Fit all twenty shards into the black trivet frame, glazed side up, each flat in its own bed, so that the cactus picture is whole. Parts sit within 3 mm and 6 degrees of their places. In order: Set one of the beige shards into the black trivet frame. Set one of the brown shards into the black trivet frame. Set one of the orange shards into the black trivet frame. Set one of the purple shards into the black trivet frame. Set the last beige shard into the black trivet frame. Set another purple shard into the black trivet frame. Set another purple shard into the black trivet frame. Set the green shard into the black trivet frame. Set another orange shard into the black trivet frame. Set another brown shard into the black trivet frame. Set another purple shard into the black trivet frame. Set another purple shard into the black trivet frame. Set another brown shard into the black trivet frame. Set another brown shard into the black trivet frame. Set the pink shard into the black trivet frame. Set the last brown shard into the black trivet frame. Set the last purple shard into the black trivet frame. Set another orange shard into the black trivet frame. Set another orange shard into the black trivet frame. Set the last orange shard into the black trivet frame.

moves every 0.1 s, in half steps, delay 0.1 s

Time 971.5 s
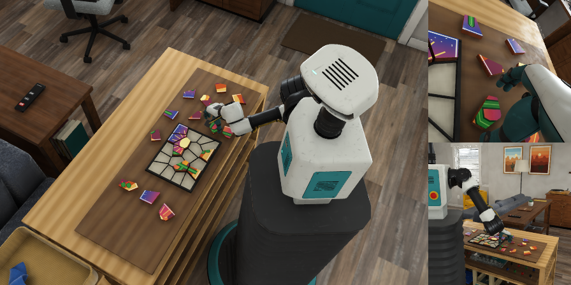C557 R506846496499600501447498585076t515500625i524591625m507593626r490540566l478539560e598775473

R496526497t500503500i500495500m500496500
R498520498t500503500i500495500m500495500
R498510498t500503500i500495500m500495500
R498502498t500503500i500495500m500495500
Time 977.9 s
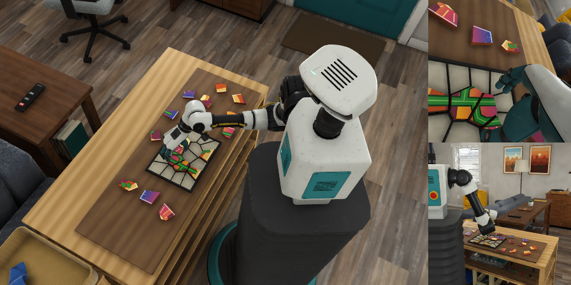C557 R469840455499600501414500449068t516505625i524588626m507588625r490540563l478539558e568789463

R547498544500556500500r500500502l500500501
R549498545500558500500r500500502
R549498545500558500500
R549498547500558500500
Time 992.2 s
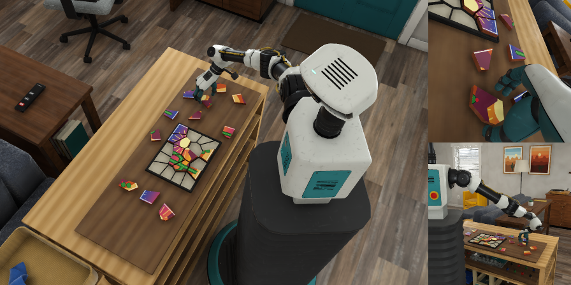C557 R498848536498600499416497446058t515510624i524584626m506583625r490540566l479539560e559757499

R501508494t500504500i500495500m500495500
Rt500504500i500495500m500495500
R501496494t500504500i500495500m500495500
Rt500504500i500494500m500495500
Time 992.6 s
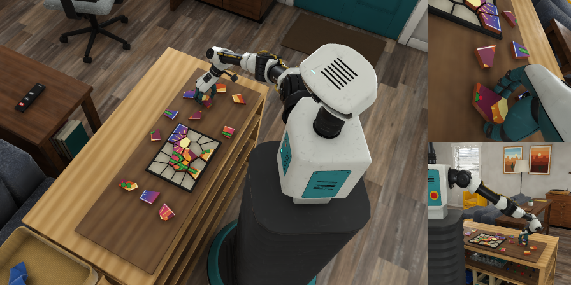C557 R498851536498600499416498446046t515515624i524578626m506576625r490540566l479539560e555759497

Rt500504500i500494500m500495500
Rt500499500i500494500m501500500
Rt500502499i500498499m500499499
Rt500508499i499497499m500497499r500500499l500500499
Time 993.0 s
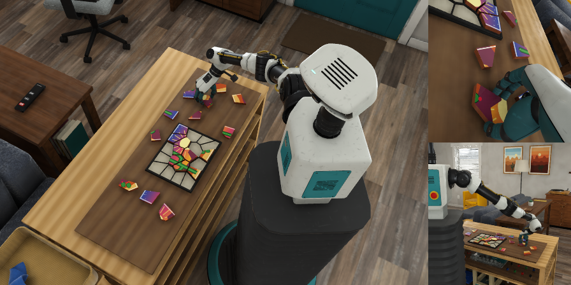C557 R498851535498600499416498446043t515515625i524572626m506574626r490540566l479539560e555759497

Rt501513498i499496499m500495499r500500497l501500497
Rt501513498i499495499m500495499
Ri499494499m500494498r500500497
Rr500500497l501500497
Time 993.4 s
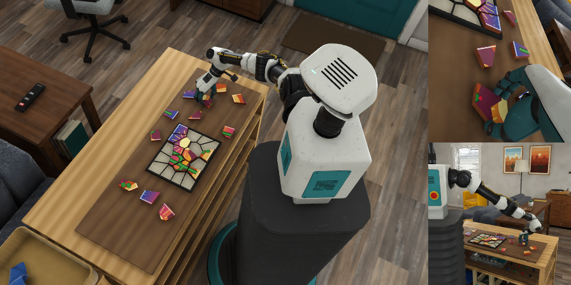C557 R498851535498600499416498446040t515518624i524573625m506573625r490540563l479539557e555759497

hold
Rr500500497
R503492496m500494499r500500497l500500498
hold
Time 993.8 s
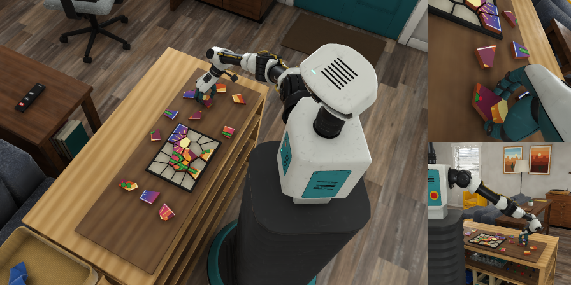C557 R498851535498600499416498446040t516518624i523573625m506573625r490540560l480539554e555759497

hold
R501494494r500501498l500501499
hold
R501490496
R501482496t500512498r499501499l500501499
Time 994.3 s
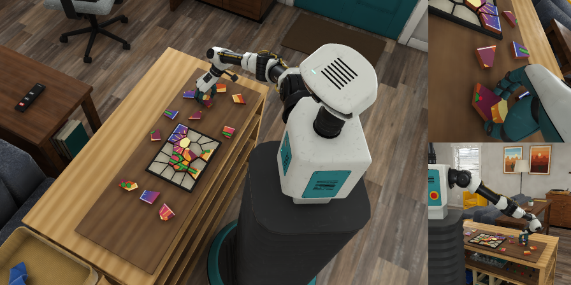C557 R499851535498600499416498446040t516518624i523573625m506573625r491541557l479540552e556759497

R501466496
R501446494
R499440480502498502500r500502499l500501499
R495446457499496504500
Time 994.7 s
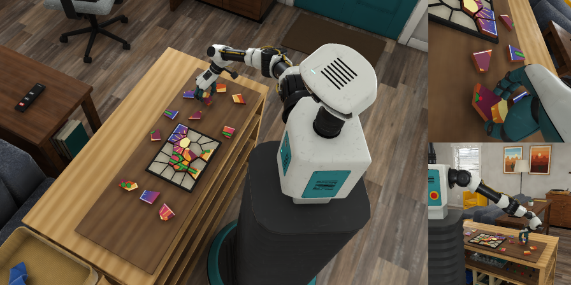C557 R498847536498600499416498446040t515518624i523573625m506573625r490541556l478541551e562754501

R490464429497496506500
R483482406499494506500
R482494389499492508500
R481496383497490508500
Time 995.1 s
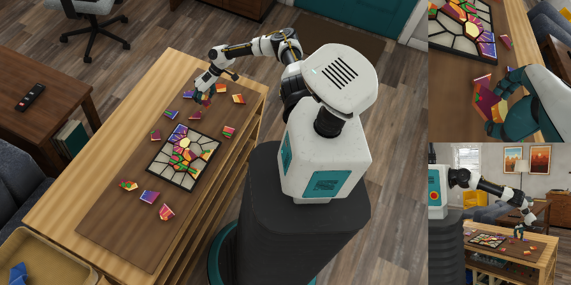C557 R496838522495600499418495443040t515518624i523573625m506573625r490543556l478542551e570740507

R481496383497490508500
R481496385497490508500
R481498383496490510500
R481498383496490510500
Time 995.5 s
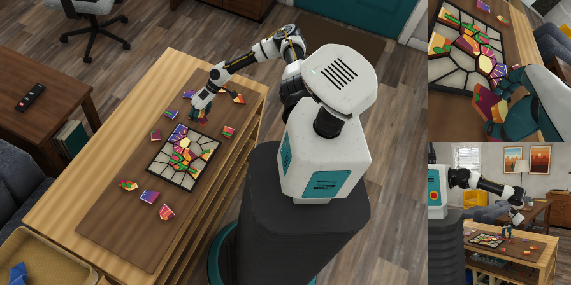C557 R492838497490599496423490437040t515518624i523573625m506573625r490543556l478542551e573739507

R480504391499492508500
R481514408499494506500
R487518435499496506500
R492516460499496504500
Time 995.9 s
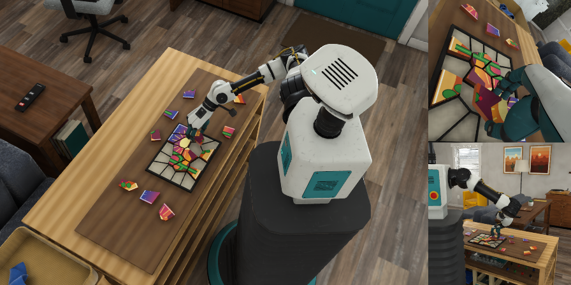C557 R488840475485599494427484433040t515518624i523573625m506573625r490543556l478542551e581757498

R497510481
hold
R498498498
hold
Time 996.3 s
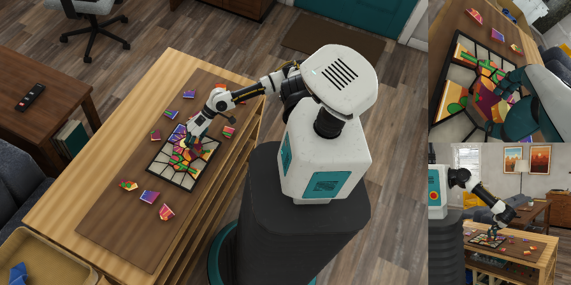C557 R487843470483598493429483432040t515518624i523573625m506573625r490543556l478542551e583764492

hold
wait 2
R498500500
R498502502
hold
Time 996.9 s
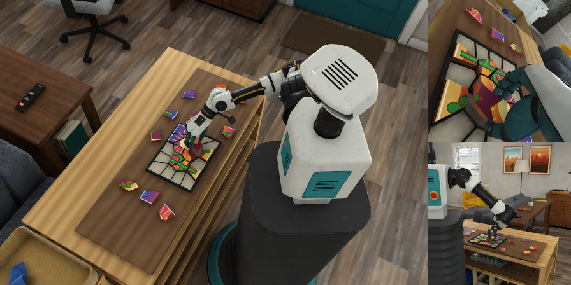C557 R487843470483598493429483432040t515518624i523573625m506573625r490543556l478542551e582764492

hold
hold
R501498496504502503500
R501502494505502507500
R501508494507502507500
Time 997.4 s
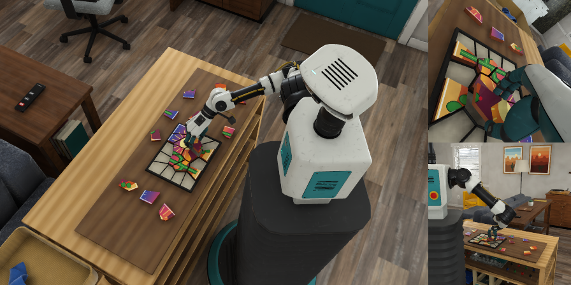C557 R487843470483598493429483432040t515518624i523573625m506573625r490543556l478542551e583764492

R501512494509500508500i500494499m499493498
R501514496505500505500
R499514496
R498510498
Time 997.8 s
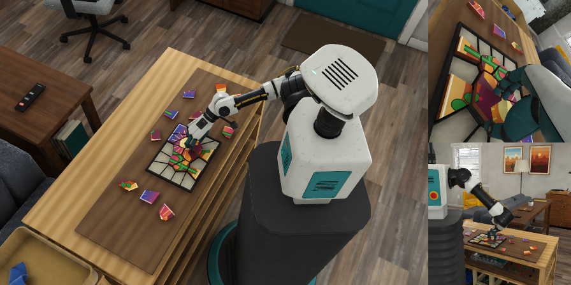C557 R487846470477597498429482432040t515518624i524573625m506573625r490543556l478542551e585768488

R498506498
hold
hold
hold
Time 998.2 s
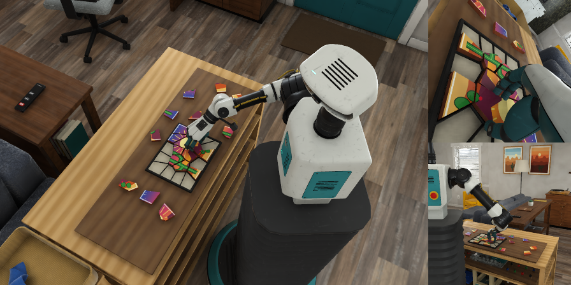C557 R487848470477597498429482432040t515518624i524573625m506573625r490543556l478542551e585769487

Rt500506500i500497500m500497499
Rt500499500i500499500m500499500
Rt500498500i500502500m500502500
Rt500497500i500505500m500505500
R500490498t500491500i500513500m500513500r500499502l500499501
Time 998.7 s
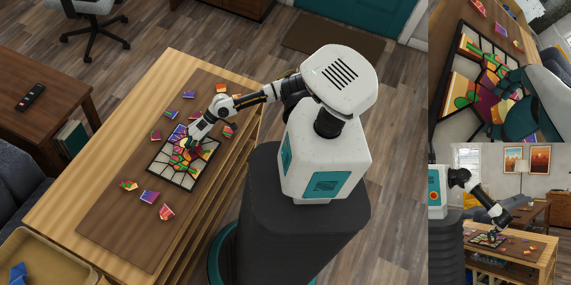C557 R487848470477597498429482432044t515515624i524574626m506574625r490543556l478542551e585769487

R500480498t500486500i500517500m500517500r500496503l501497503
R498466502t500489500r500498506l500499504
R497458508r500499504l500499503
R495464528500504498500r500500503l501499506
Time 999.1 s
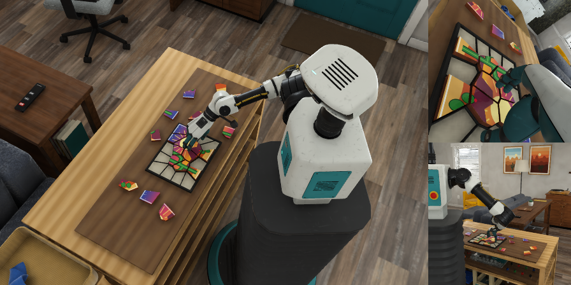C557 R487843470477597498429482432073t515503624i524591626m506591625r490540560l478540554e585766490

R491478553501506494500m501500500r500500502
R487490587499510492500r500500502
R483494611500516490500r500500502
R481496623500524490500r500500502
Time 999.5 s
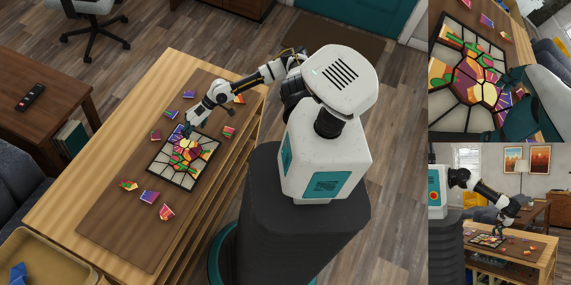C557 R486840485481598499424485436075t515502624i524592626m507592625r490540563l479539559e580755499

R481496627500530490500r500500502
R483496627498536489500r500500502
R485496625498542489500
R483498627498546489500
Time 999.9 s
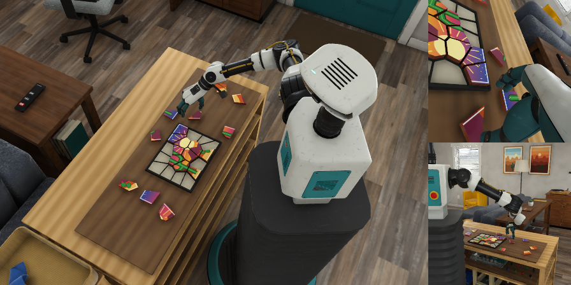C557 R482839513489599501411491456075t515502624i524592626m507592625r490540566l479539559e572750503

R483500625496550489500
R486510609497548491500
R490520585497542493500
R493520552499530496500
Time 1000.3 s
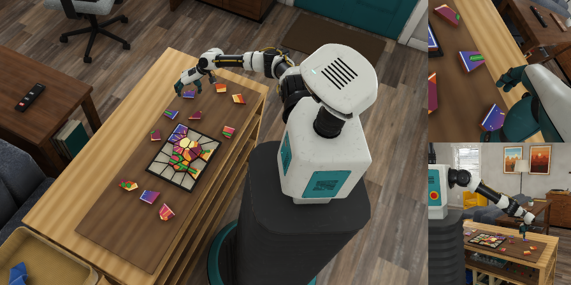C557 R479840536496600500401496486075t515502624i524592626m507592625r490540566l479539559e563757499

R496514522501514496500
R499508504502506498500
R500500498
hold
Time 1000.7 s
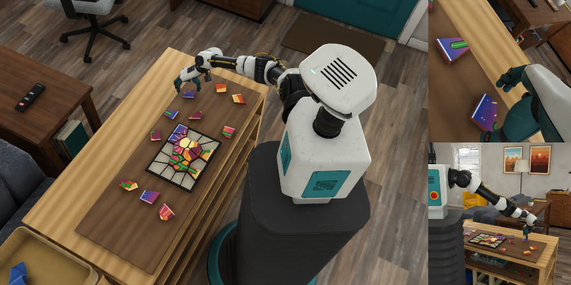C557 R478844544498600499400498500075t515502624i524592626m507592625r490540566l479539559e555761495

hold
hold
hold
R503494492
hold
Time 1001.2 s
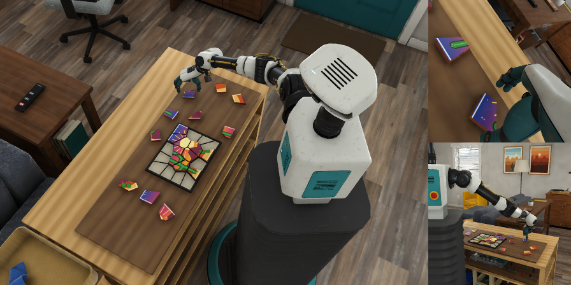C557 R478844544498600500400498500075t515502624i524592626m507592625r490540566l479539559e555761495

hold
hold
R500506498t500505500i500496500m500495500
R500516498
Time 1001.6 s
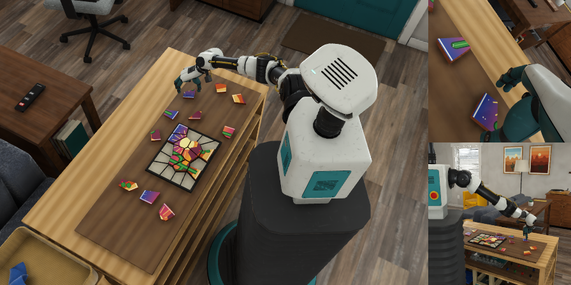C557 R479844543498600500400498500075t515502624i524592626m507592625r490540566l479539559e556761496

R499524494t500505500i500496500m500495500
R501524496t500505500i500496500m500495500
R501516494t500505500i500496500m500495500
R501506494t500504500i500496500m500495500
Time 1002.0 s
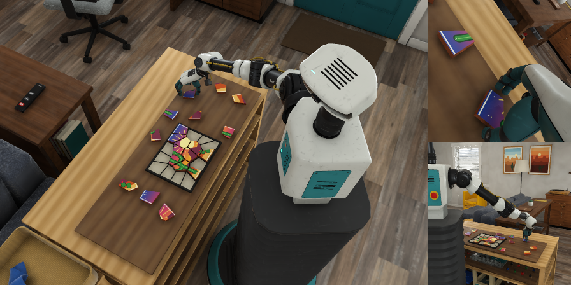C557 R478850544498600499400498500062t515508624i524586626m507585625r490540566l479539559e550763493

Rt500504500i500496500m500495500
Rt500504500i500496500m500495500
Rt500504500i500495500m500495500
Rt500504500i500495500m500495500
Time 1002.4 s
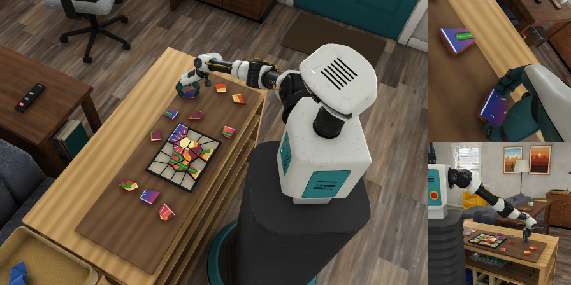C557 R478851543498600500400498500051t515513624i524581626m507578625r490540566l479539559e548764492

R501496496t500499500i500495500m500499500
Rt500502500i500499500m500499500
Rt500507499i499498499m500497499r500500499l500501499
Rt500513498i499497499m500495498r500500497l500500497
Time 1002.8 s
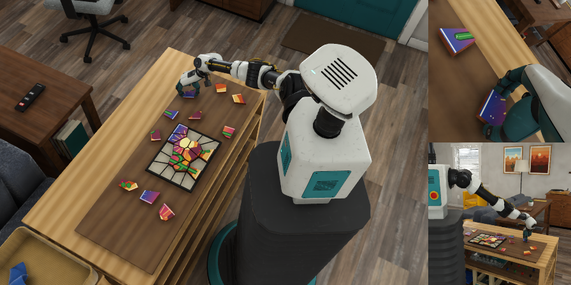C557 R478851543498600500400498500050t515512624i524578626m507577626r490540566l479539559e548764492

Ri499496499
Rt500512499i500494500m499493499r500500497l501500497
Rr500500497
Rr500500497l501501498
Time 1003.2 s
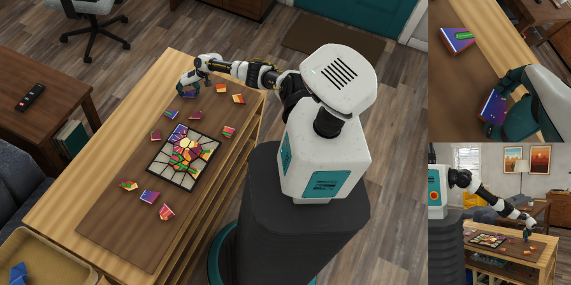C557 R478851543498600500400498500047t515515624i524578625m506576625r490540562l479539556e548764492

R503494496t501512499r500500497l500500498
R505492497
Rr500501497l500500498
hold
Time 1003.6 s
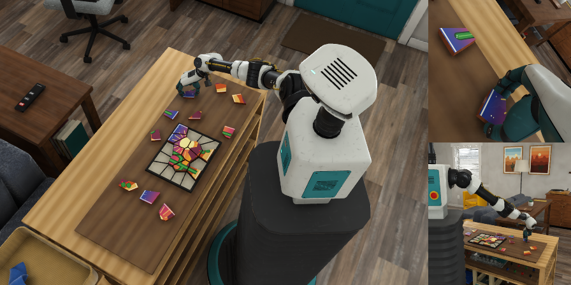C557 R478851544498600500400498500047t515514624i524578626m506576626r491540559l479539554e548764492

hold
R501486494m500494498r499501499l500501499
R501474494
R501454496
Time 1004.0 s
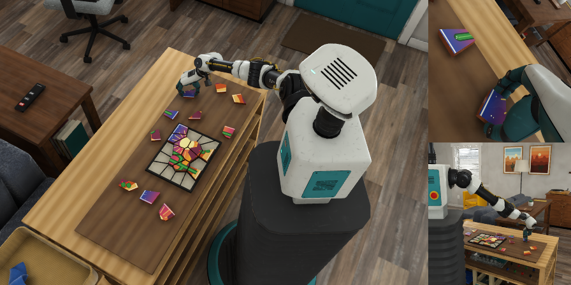C557 R478851543498600500400498500047t515514624i524578626m506576626r490541557l479540552e549764492

R499440494r500501499l500501499
R490444484500502500500
R482458475500506500500
R470474460500512502500
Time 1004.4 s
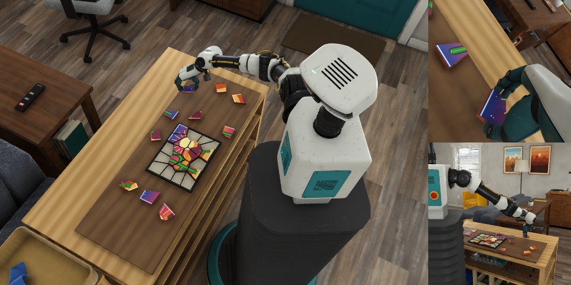C557 R477840542498600500400498501047t515514624i524578626m506576625r490542556l478541551e559759497

R464488451499518504500
R461496441499526504500
R464498437502530502500
R467496434501536504500
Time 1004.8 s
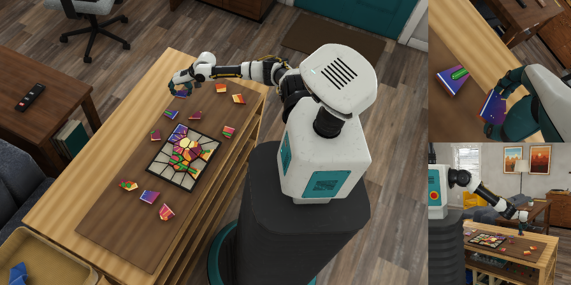C557 R469838531496600500401496516047t515514624i524578626m506576625r490542556l478541551e563763495

R469496432501542504500
R472498428501546504500
R474496427502550502500
R476496423504556503500
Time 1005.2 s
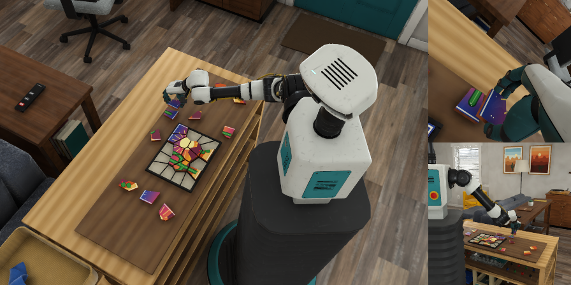C557 R463838517494600502411494546047t515514624i524578626m506576625r490542556l478541551e564775484

R479496421504560503500
R483498420504566503500
R486498416504572503500
R489500411504576501500
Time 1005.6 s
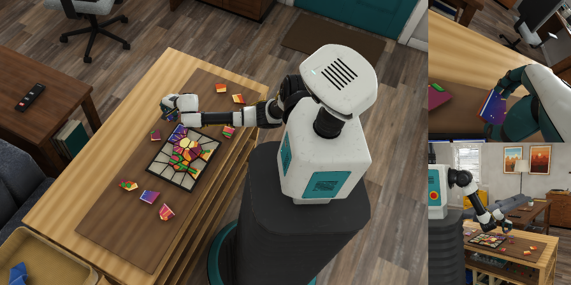C557 R459838501494600507442491581047t515514624i524578626m506576625r490542556l478541551e557788464

R491498407504580499500
R494500406504584499500
R498502404504588499500
R500510415502580498500
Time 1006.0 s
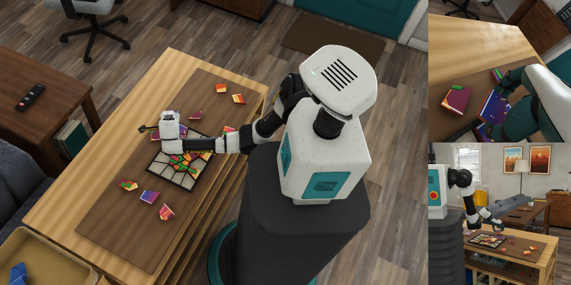C557 R457838484498599511490488599047t515514624i524578626m506576625r490542556l478541551e540791439

R501518431502566498500
R503520456501544496500
R504514478500522498500
R503506492500508500500
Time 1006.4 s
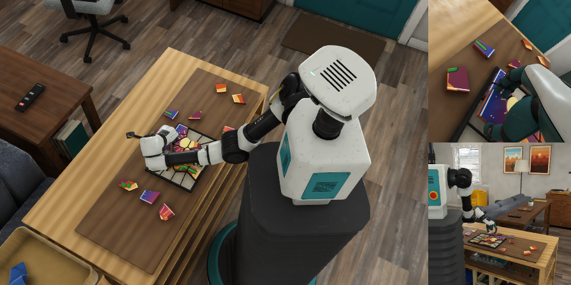C557 R457842469505599513539486591047t515514624i524578626m506576625r490542556l478541551e524785427

hold
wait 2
R502496498
R502498498
R502500498
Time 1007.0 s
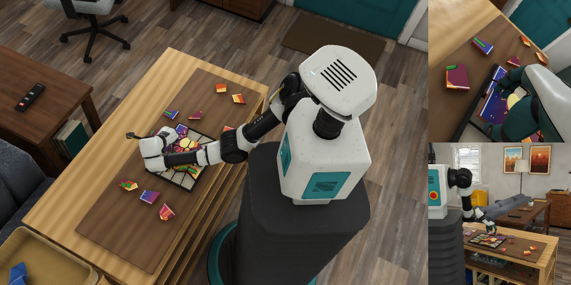C557 R458843468505599513540486590047t515514624i524578626m506576625r490542556l478541551e523784427

R502504498
R505510497
R505514497
R502514498
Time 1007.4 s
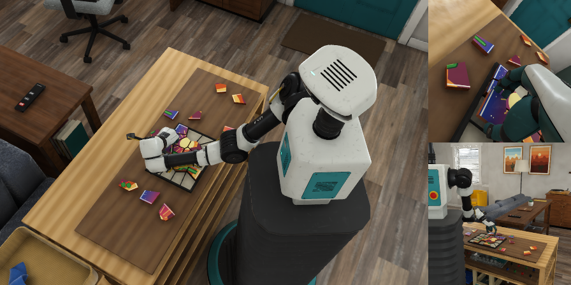C557 R458845468505599513540486590047t515514624i524578626m506576625r490542556l478541551e523784427

R500510498
R502506498
R502502498
hold
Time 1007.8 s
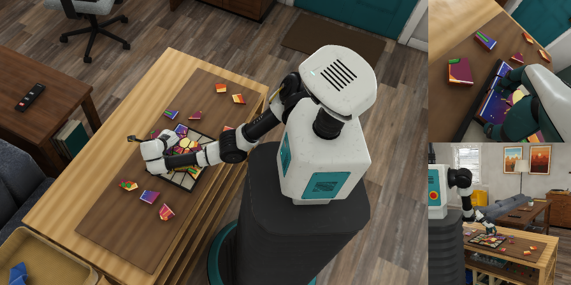C557 R458848468506599513540486590047t515514624i524578626m506576625r490542556l478541551e522783427

hold
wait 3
R502498500
hold
R502498500
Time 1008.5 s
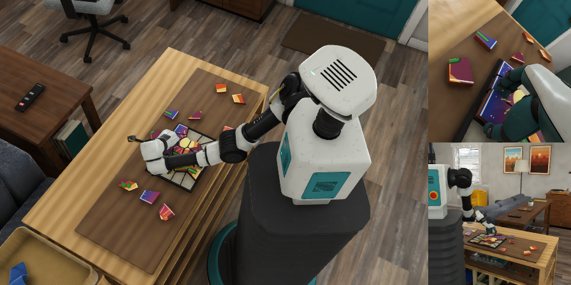C557 R458848468505599513540486590047t515514624i524578626m506576625r490542556l478541551e522783427

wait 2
Rt500509499i499496499m500496499r500501500
Rt500503500i500499500m500499500
Rt500499500i500501500m500501500r500499500
Rt500497500i500503500m500503500r500499500
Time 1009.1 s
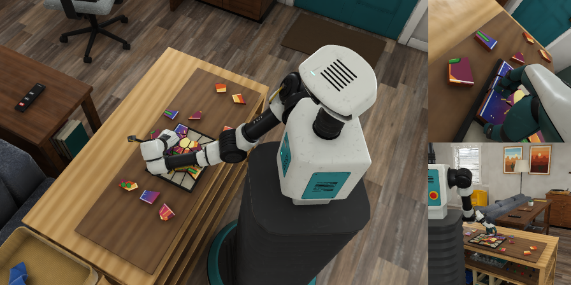C557 R458848468505599513540486590049t515513624i524578626m506576625r490543556l478541551e522783427

R502490498t500495500i500505500m500505500
R502480498t500492500i500508500m500511500r500500503l500500503
R502464502t500495500r500499504l500499503
R501454508t500498500m500505500r500499507l501498506
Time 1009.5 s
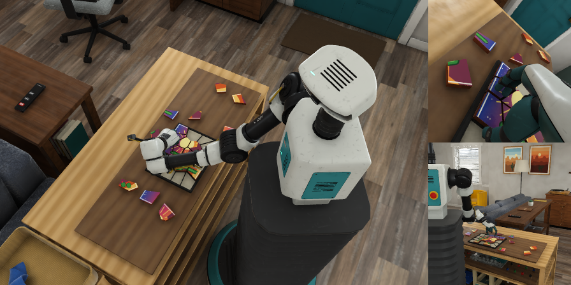C557 R458846468505599513540486590063t515507625i524585626m506585625r490542558l478541552e522783427

R501462531498498500500t500501500l500499503
R503476557496496501500r500500504l500500503
R503488590493496503500l500500502
R503494612491494503500r500500502
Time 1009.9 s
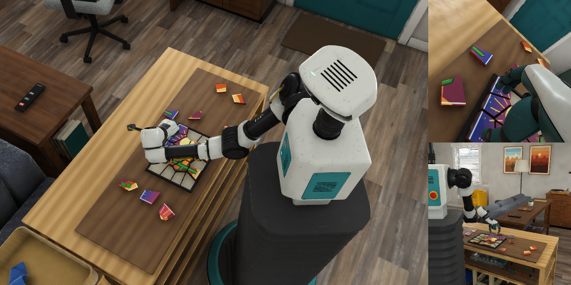C557 R458840477504599511539488592065t515507624i524587626m506587625r490541564l478540557e524784432

R503496626491492503500
R504498622491492503500l500500501
R504508608493494503500
R503516588495496503500
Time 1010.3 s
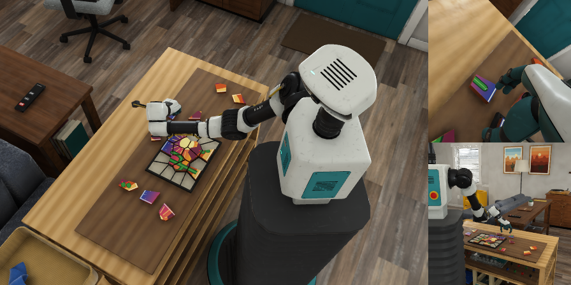C557 R458840504503600504534495594065t515507624i524587626m506587625r490541566l478540559e524782449

R503516553497498504500
R502512525500498502500
R501504506
R502498500
